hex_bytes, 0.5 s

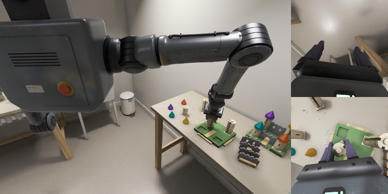R 399 569 679, 22 89 39, 87 0 -50, 37. L -618 640 892, 0 100 0, -100 0 5, 94. Base. Camera 1515, -2 51 86, 100 3 0

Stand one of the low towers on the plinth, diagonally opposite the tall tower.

6FC6C97649FF7FF3FDFE2800800800800800800000800800800
